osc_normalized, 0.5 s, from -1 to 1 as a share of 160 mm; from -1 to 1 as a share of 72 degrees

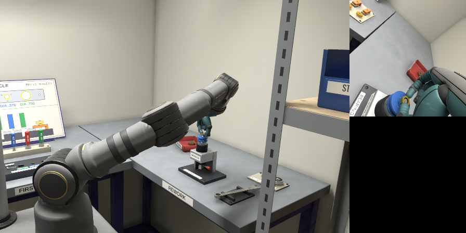R 566 79 143, 0 -1 -100, 31 95 -1, 4, tips 14 27 90, 15 50 90, 5 36 61. Base. Camera -156 -685 466, 60 77 -24, 80 -60 4

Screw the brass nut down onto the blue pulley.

[0.004, -0.009, 0.004, -0.001, -0.003, -0.533, 1.00, 0.009, 0.059, -0.029, 0.009, -0.055, -0.029, 0.000, -0.002, -0.029, 0.000, 0.000, 0.000]
